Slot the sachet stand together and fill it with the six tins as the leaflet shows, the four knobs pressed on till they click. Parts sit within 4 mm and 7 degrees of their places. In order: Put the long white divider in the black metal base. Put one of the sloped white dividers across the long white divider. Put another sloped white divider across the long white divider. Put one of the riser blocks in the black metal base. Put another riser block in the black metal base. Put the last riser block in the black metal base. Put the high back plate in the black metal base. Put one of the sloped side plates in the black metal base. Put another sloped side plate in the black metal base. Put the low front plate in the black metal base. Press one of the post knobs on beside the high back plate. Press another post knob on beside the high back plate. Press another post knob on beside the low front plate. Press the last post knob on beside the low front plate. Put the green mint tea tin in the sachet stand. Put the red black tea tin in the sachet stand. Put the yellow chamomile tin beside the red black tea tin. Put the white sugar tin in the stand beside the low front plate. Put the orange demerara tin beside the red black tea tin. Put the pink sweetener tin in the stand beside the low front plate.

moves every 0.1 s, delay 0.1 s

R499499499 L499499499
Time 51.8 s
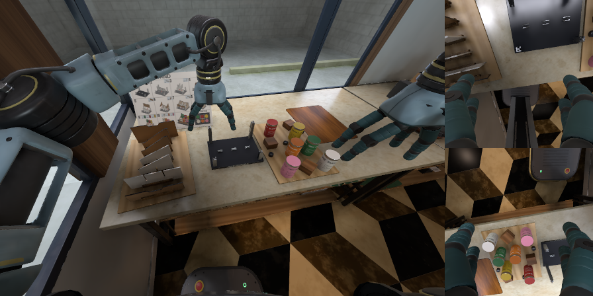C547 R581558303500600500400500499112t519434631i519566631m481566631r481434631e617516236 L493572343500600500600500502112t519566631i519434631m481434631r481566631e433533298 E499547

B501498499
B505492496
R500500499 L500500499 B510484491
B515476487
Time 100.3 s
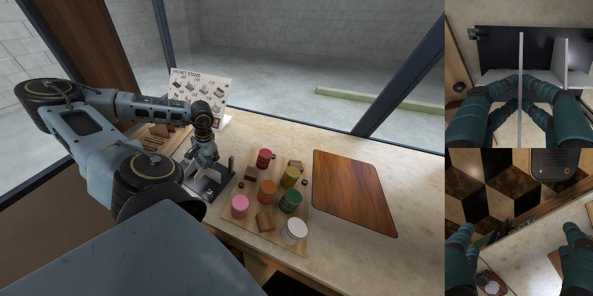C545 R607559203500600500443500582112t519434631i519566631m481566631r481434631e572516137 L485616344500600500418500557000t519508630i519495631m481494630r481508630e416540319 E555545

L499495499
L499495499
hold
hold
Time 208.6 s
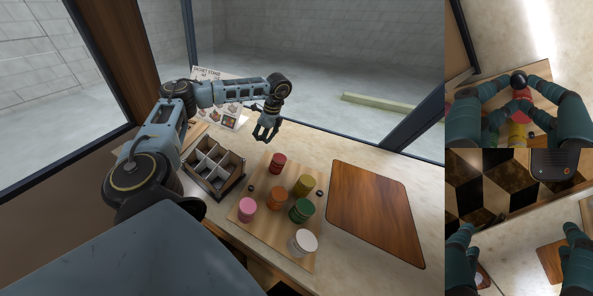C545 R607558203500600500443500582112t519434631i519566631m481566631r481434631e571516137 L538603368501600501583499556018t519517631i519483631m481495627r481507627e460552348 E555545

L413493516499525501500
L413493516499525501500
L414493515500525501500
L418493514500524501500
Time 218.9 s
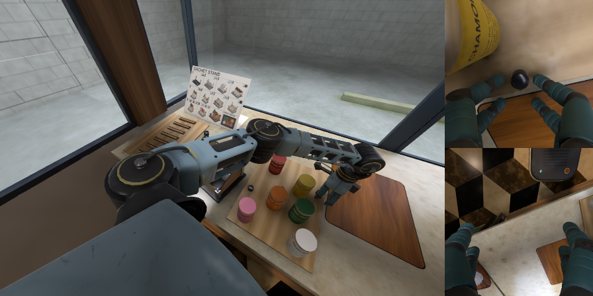C545 R607558203500600500443500582112t519434631i519566631m481566631r481434631e570516137 L600635318500600500574500567033t519524631i519475631m481475631r481525631e524565321 E555545

Lt500494498i500509498m500508498r500490497
Lt500494500i500505500m500504500r500494500
Lt500495500r500496500
Lt500499501i500500501m500502501r500498501
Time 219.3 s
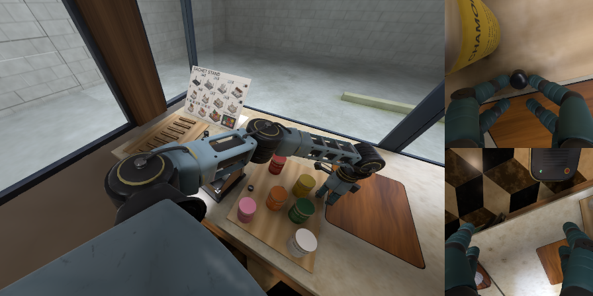C545 R607558203500600500443500582112t519434631i519566631m481566631r481434631e570516137 L600635318500600500574500567021t519518631i519480631m481481630r481517631e524565321 E555545

Lt500502500i500498501m500503501r500497501
Li500499500m500504501
Li500499500m500504500
Lt500493498i500509497m500506497r500494497
Lt500488496i500516494m500512494r500487494
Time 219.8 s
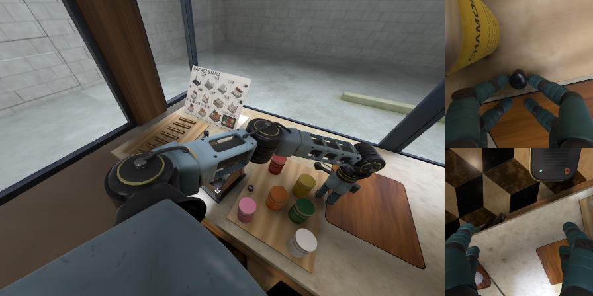C545 R607558203500600500443500582112t519434631i519566631m481566631r481434631e570516137 L600635318500600500574500567024t519520631i519479631m481485631r481514631e524565321 E555545

Lt500498500i500502500m500501500r500501500
Lt500497499i500506498m500503500r500496499
Lt500493497i500514495m500507498r500492497
Lt500488495i500520492m500514493r500485493
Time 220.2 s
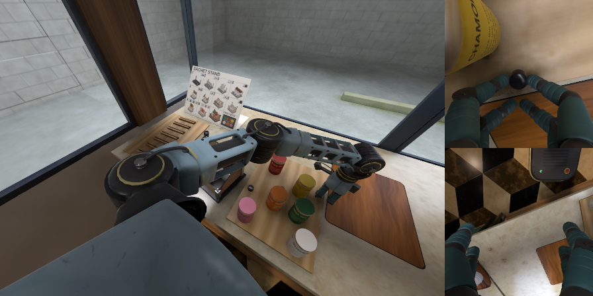C545 R607558203500600500443500582112t519434631i519566631m481566631r481434631e570516137 L600635318500600500574500567020t519517631i519481631m481490629r481509629e524565321 E555545

hold
Lm500512495r500489495
Lm500511495
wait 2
L499487500
L499472500
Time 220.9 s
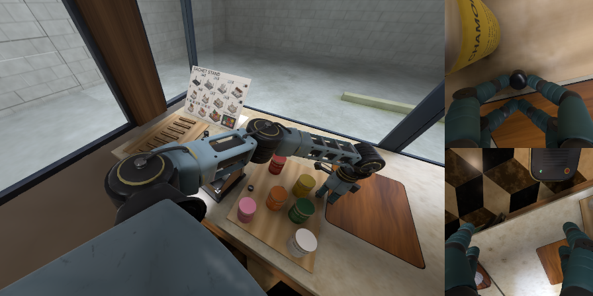C545 R607558203500600500443500582112t519434631i519566631m481566631r481434631e570516137 L600635318500600500574500567018t519516630i519482631m481493628r481505628e524565321 E555545

L497453501
L492441503500498500500
L478438508500493500500
L461442514500488500500
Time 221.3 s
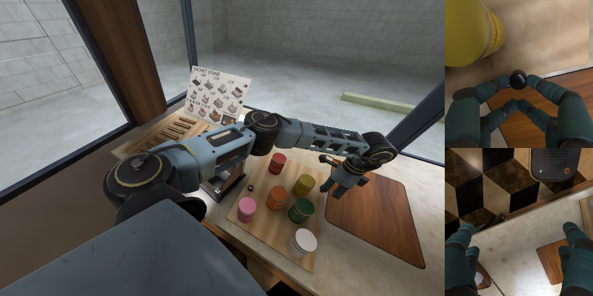C545 R607558203500600500443500582112t519434631i519566631m481566631r481434631e570516137 L599620319500600501573499568018t519516630i519482631m481493628r481505628e521557326 E555545

L443456520500482501500
L431471525499478501500
L425483527499476501500
L422489527499475502500
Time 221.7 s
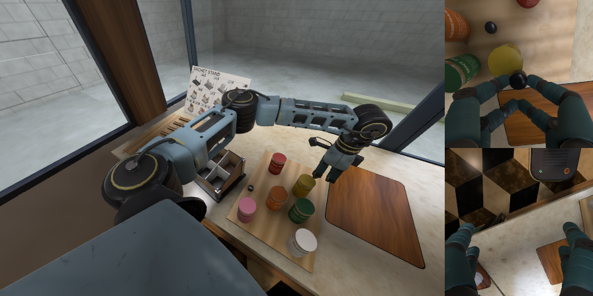C545 R607558203500600500443500582112t519434631i519566631m481566631r481434631e570516137 L581605325501600501557498582018t519516630i519482631m481493628r481505628e502552341 E555545

L421491527499474502500e426496526
L421492527499474502500e427495518
L421492528499474502500
L422492527499475502500
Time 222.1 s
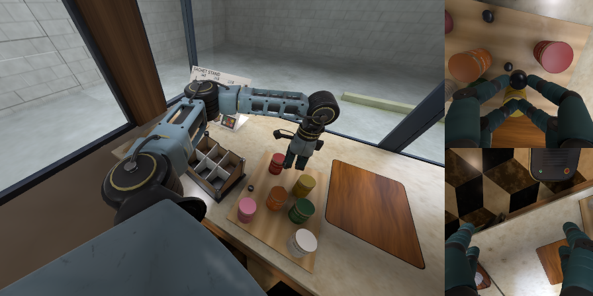C545 R607558203500600500443500582112t519434631i519566631m481566631r481434631e571516137 L556602334501600501531499595018t519516630i519482631m481493628r481505628e477551349 E555545

L426492525499476502500
L434494523500478502500
L448500517500483502500
L464505512500488502500
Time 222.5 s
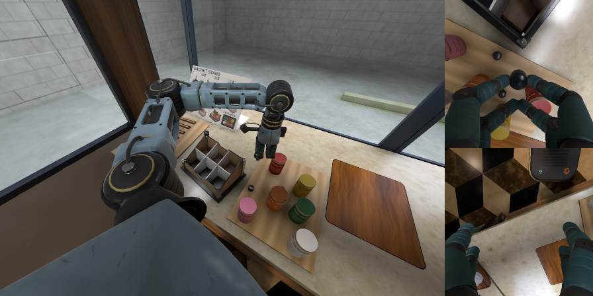C545 R607558203500600500443500582112t519434631i519566631m481566631r481434631e571516137 L533600343500600501505499600018t519516630i519482631m481493628r481505628e455551347 E555545

L480506506
L491504503
hold
hold
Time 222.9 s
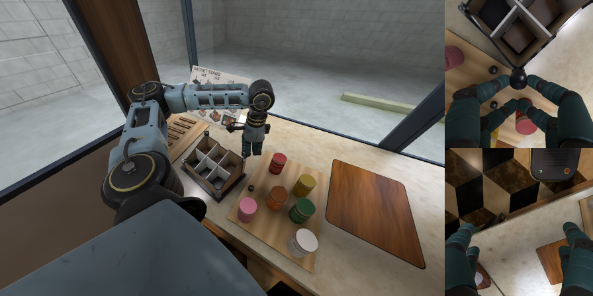C545 R607558203500600500443500582112t519434631i519566631m481566631r481434631e571516137 L526602345499600500497499600018t519516630i519482631m481493628r481505628e450552346 E555545

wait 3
L500500499
L500500498
hold
hold
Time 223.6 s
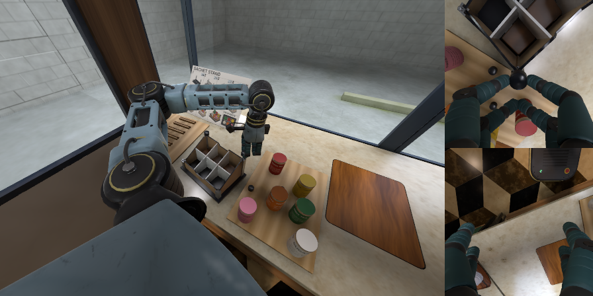C545 R607558203500600500443500582112t519434631i519566631m481566631r481434631e571516137 L526602345499600501497499600018t519516630i519482631m481493628r481505628e450552346 E555545

hold
L500504499499500499500t500487495i500524489m500515492r500486492
L500508499t500480491i500532482m500523485r500478485
L500512499i500533482m500524485r500476485
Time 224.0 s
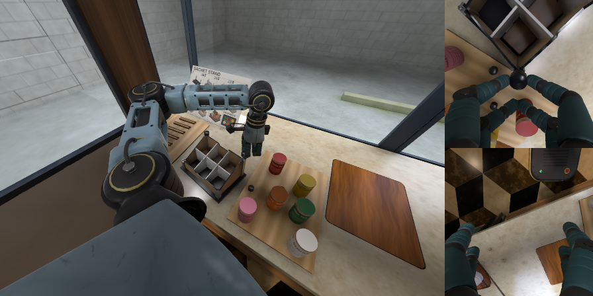C545 R607558203500600500443500582112t519434631i519566631m481566631r481434631e571516137 L526603345499600500497500600017t519516630i519483630m481494628r481504628e450552346 E555545

L499512500t500479490m500524484r500476484
L499509499i500533482
hold
hold
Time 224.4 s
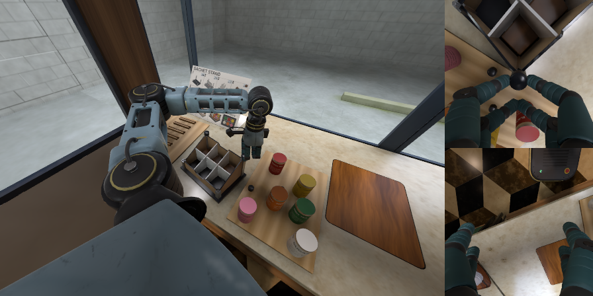C545 R607558203500600500443500582112t519434631i519566631m481566631r481434631e571516137 L526606345499600500497500600017t519516630i519483630m481494628r481504628e450553346 E555545

hold
hold
L499502500
L499504500
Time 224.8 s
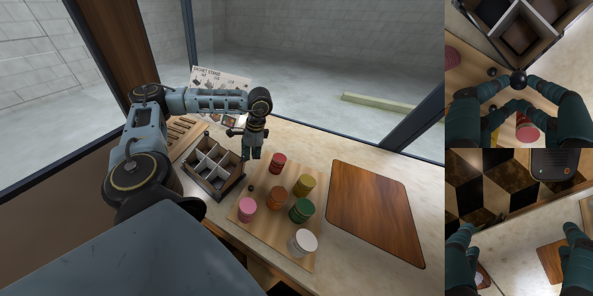C545 R607558203500600500443500582112t519434631i519566631m481566631r481434631e571516137 L526606345500600500497500600017t519516630i519483630m481494628r481504628e450553346 E555545

L499507500
L499508499
L499509499
L499510499
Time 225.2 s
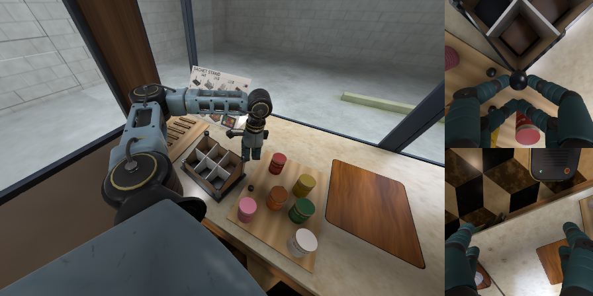C545 R607558203500600500443500582112t519434631i519566631m481566631r481434631e571516137 L526608345499600500497500600017t519516630i519483630m481494628r481504628e450553346 E555545

hold
hold
L498507500
hold
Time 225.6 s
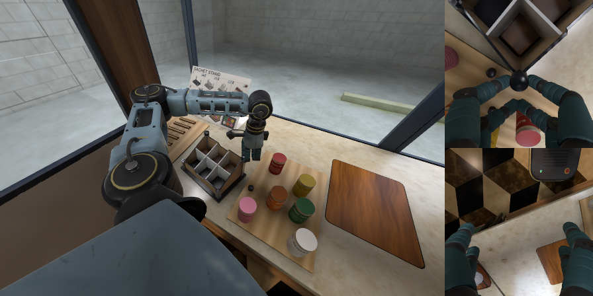C545 R607558203500600500443500582112t519434631i519566631m481566631r481434631e571516137 L527608345499600500497500600016t519516630i519484630m481494628r481504628e451554347 E555545

hold
L498500500
L498495500
L498495500
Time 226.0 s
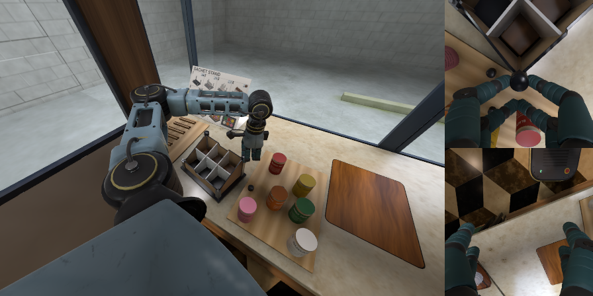C545 R607558203500600500443500582112t519434631i519566631m481566631r481434631e571516137 L526608345499600499497500600017t519516630i519484630m481494628r481504628e450554346 E555545

hold
hold
hold
hold
Lt500489496i500518493m500513493r500488493
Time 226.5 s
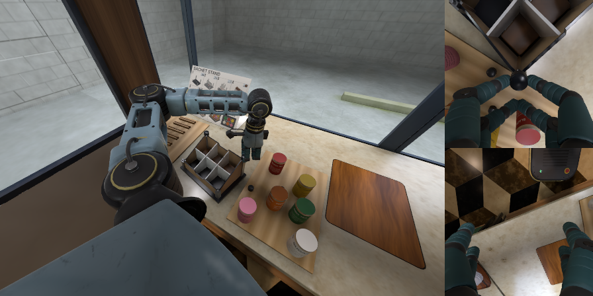C545 R607558203500600500443500582112t519434631i519566631m481566631r481434631e571516136 L526608345500600499497501600018t519517630i519483630m481494628r481504628e450553346 E555545

L498499499t500500499i500499500m500500499r500501500
Lt500502500i500498500m500498500r500502500
L500498499t500504500i500496500m500496500r500504500
L505492498500502500500t500508500i500492500m500487501r500514501
L513486497500505500500t500509501i500492500m500486502r500516502
L530487493500512500500t500504501i500496500m500487502r500514502
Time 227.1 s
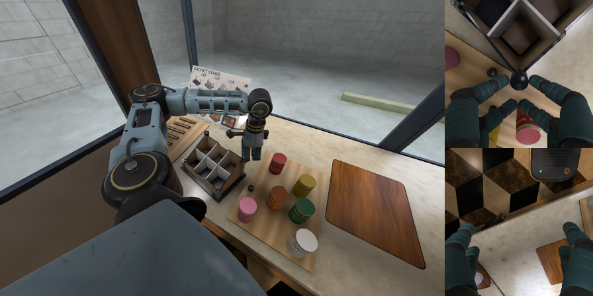C545 R607558203500600500443500582112t519434631i519566631m481566631r481434631e571516137 L527606345500600499498500600030t519524630i519477630m481486629r481513629e452553346 E555545

L545491489500518500500t500500501m500492502r500509502e546494509
L555495486501522500500e555494508
L555496486501523499500i500500501m500497501r500503501e555495504
L547497487501519499500e549496500
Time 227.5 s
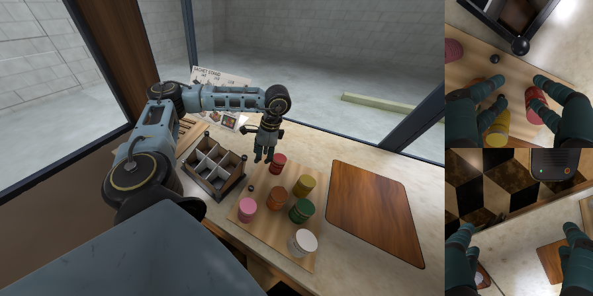C545 R607559203500600500443500582112t519434631i519566631m481566631r481434631e571516136 L542604342499600500518501598035t519525631i519474630m481476631r481524631e468552349 E555545

L535498490500515499500
L521498494501509499500r500501500
hold
hold
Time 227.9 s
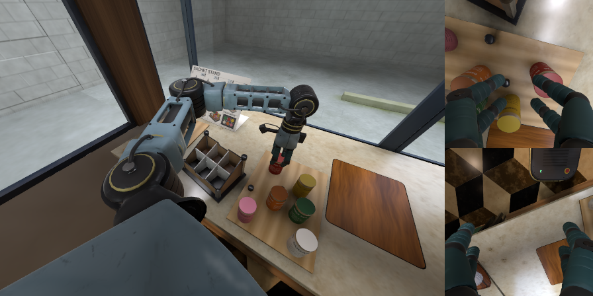C545 R607557203500600500443500582112t519434631i519566631m481566631r481434631e570516137 L553602339499600500534500594035t519525631i519474631m481475631r481525631e478550348 E555545

L500500499
hold
hold
B499497505
B497488518
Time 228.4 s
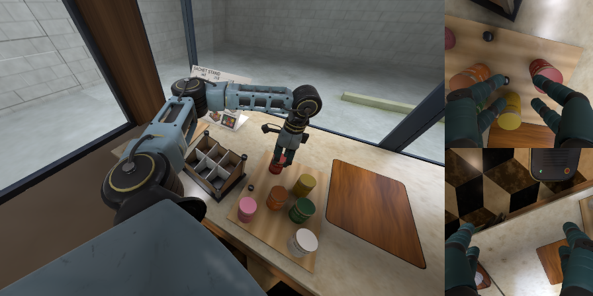C545 R607557203500600500443500582112t519434631i519566631m481566631r481434631e571516137 L554602338500600501535500594035t519525631i519474631m481475631r481525631e477550348 E555545

B495475535
B494464550
B493459558
B492458559
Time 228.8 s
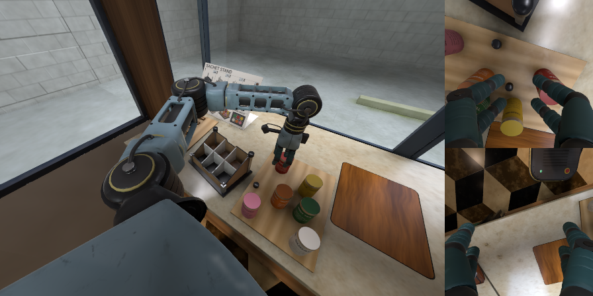C545 R607557203500600500443500582112t519434631i519566631m481566631r481434631e574516136 L554602338500600501535500594035t519525631i519474631m481475631r481525631e476550345 E555545

B493462554
B494471542
B497483525
hold
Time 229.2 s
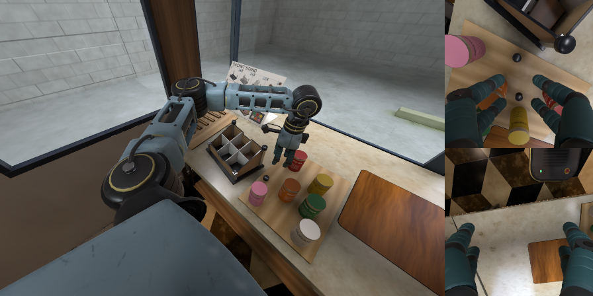C545 R607558203499600500443499582112t519434631i519566631m481566631r481434631e571515138 L553602339500600501535499594035t519525631i519474631m481475631r481525631e477550349 E555545

hold
hold
hold
hold
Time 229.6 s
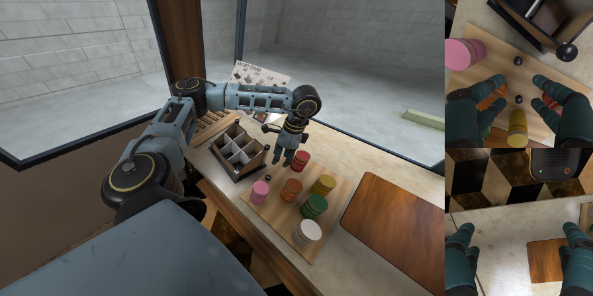C545 R607557203500600500443500582112t519434631i519566631m481566631r481434631e571516136 L554602338500600500535500594035t519525631i519474631m481475631r481525631e478550348 E555545

hold
hold
hold
hold
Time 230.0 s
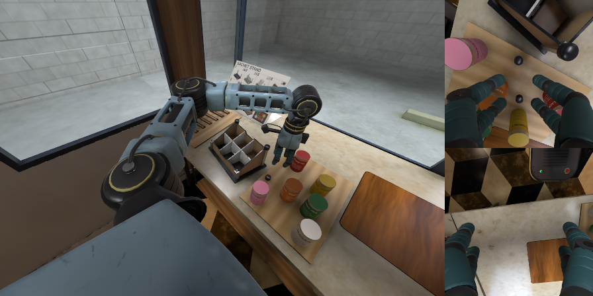C545 R607557203500600500443500582112t519434631i519566631m481566631r481434631e571516137 L554602338500600501535500594035t519525631i519474631m481475631r481525631e478550348 E555545

hold
hold
L499513499
L500528499
L500543499500501500500
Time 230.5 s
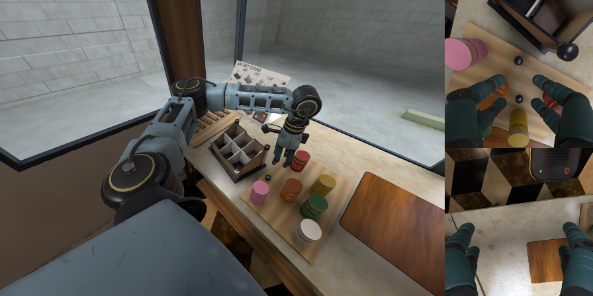C545 R607557203500600500443500582112t519434631i519566631m481566631r481434631e571516137 L554604338500600501535500594035t519525631i519474631m481475631r481525631e478551349 E555545

L500551499
L500554498499501499500
L500555498499501499500
L500549498
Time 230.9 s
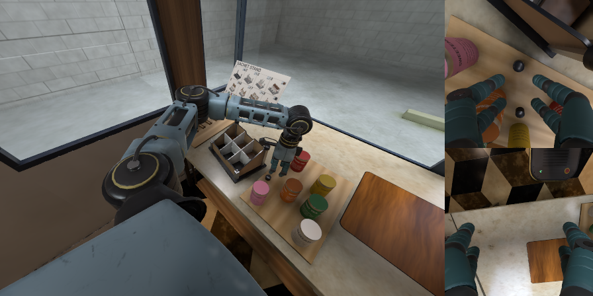C545 R607557203500600500443500582112t519434631i519566631m481566631r481434631e571516137 L554621338499600500536500593035t519525631i519474631m481475631r481525631e479558348 E555545

L499540499
L499526499
hold
hold
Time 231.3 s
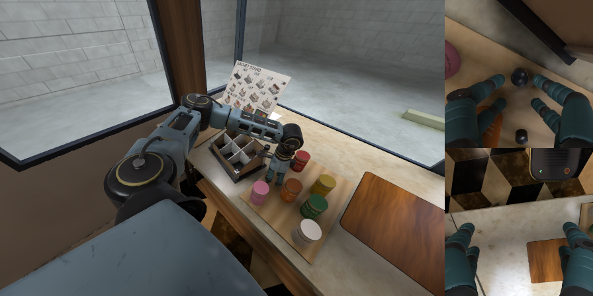C545 R607557203500600500443500582112t519434631i519566631m481566631r481434631e570516137 L554634338499600499536501593035t519525631i519474631m481475631r481525631e480562348 E555545

hold
hold
Lt500494500i500507500m500506500r500494500
Lt500497500i500503500m500502500r500498500
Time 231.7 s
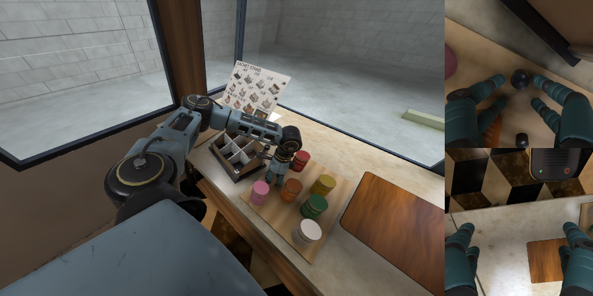C545 R607557203500600500443500582112t519434631i519566631m481566631r481434631e571516137 L554634338500600500536500593033t519524631i519475631m481475631r481525631e480562348 E555545

L499499500t500494499i500510498m500509498r500491498
Lt500495500i500506500m500505500r500495500
hold
Lt500501501i500499501m500503501r500497501
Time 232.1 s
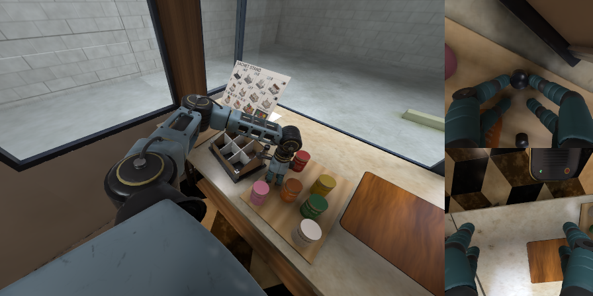C545 R607557203500600500443500582112t519434631i519566631m481566631r481434631e571516137 L554634338500600500536500593021t519519631i519481632m481482631r481518631e480562348 E555545

Lt500501500i500499500m500504501r500496501
Lt500494498i500509497m500507498r500494498
Lt500488496i500518494m500514495r500487495
Lt500485495i500522491m500517492r500483492
Lt500486495
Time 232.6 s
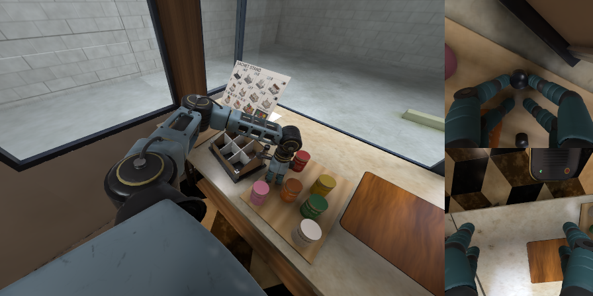C545 R607557203500600500443500582112t519434631i519566631m481566631r481434631e571516137 L554634338500600500536500593018t519518631i519483631m481492629r481509629e480562348 E555545

Lt500486495i500521491
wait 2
L499486500
L499471500
L499450500e496481502
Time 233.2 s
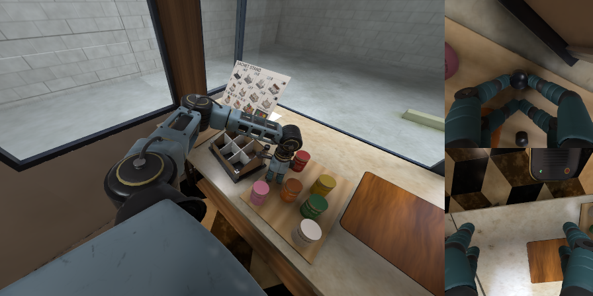C545 R607557203500600500443500582112t519434631i519566631m481566631r481434631e570516137 L554631338500600500536500593018t519517631i519483631m481494627r481506627e480560348 E555545

L496436502e493475503
L486429510
L474432519500499500500
L458446532500498500500
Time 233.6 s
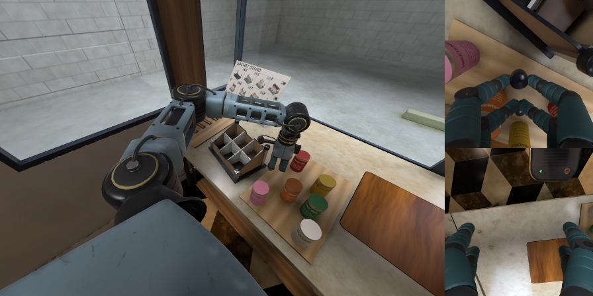C545 R607557203500600500443500582112t519434631i519566631m481566631r481434631e570516137 L551609341501600500536500593018t519517631i519483631m481494627r481506627e474552349 E555545

L444463541500497501500
L435481548499496501500
L432492551500496501500
L431503551500496501500
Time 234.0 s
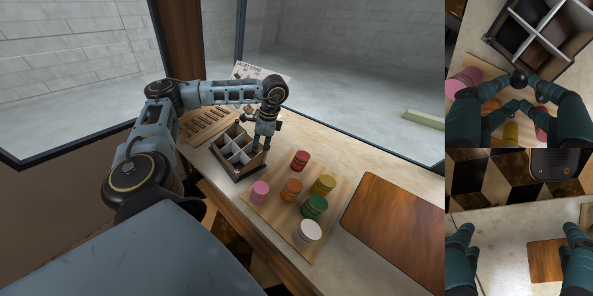C545 R607557203500600500443500582112t519434631i519566631m481566631r481434631e571516137 L532600355501600500532500595018t519517631i519483631m481494627r481506627e455551347 E555545

L432511551500496501500
L432519550500496501500
L433524549
L437527546501497502500
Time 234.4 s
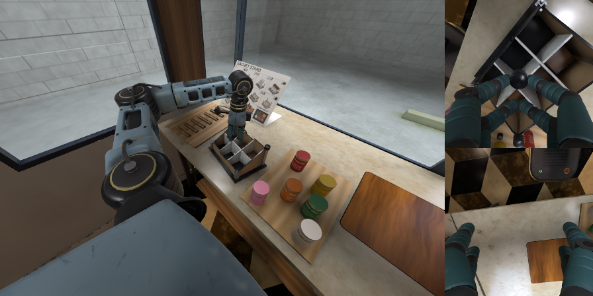C545 R607557203500600500443500582112t519434631i519566631m481566631r481434631e571516137 L510605372501600499528501596018t519517631i519483631m481494627r481506627e440554342 E555545

L443527542501497501500
L455525532501497501500
L468522522
L482515512
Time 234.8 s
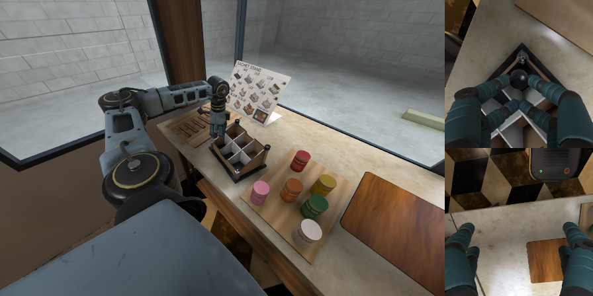C545 R607557203500600500443500582112t519434631i519566631m481566631r481434631e571515137 L494614384500600499525501597018t519517631i519483631m481494627r481506627e434554338 E555545

L492508505
hold
hold
hold
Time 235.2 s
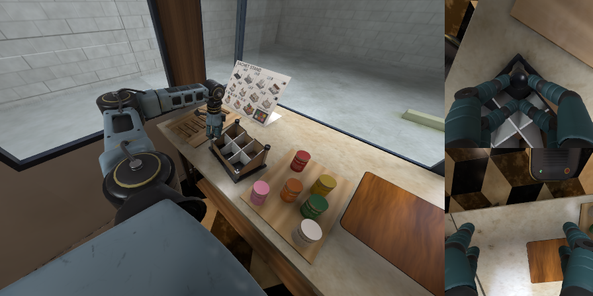C545 R607557203500600500443500582112t519434631i519566631m481566631r481434631e571515137 L492616386500600499525501597018t519517631i519483631m481494627r481506627e433554338 E555545

L503487498501499501500
L508476495501497501500
L522471487501493502500
L536474480502489503500
L546478475502486504500
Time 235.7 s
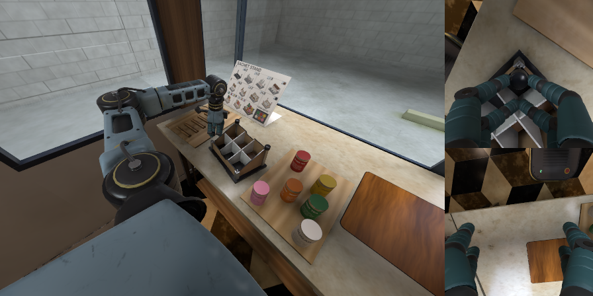C545 R607557203500600500443500582112t519434631i519566631m481566631r481434631e571515137 L497609383499600501520500598018t519517631i519483631m481494627r481506627e436554339 E555545

L551480473503484505500
Re500500500 L552482472502483505500e541494518
L552483472502483505500e544491516
L552485472502484505500
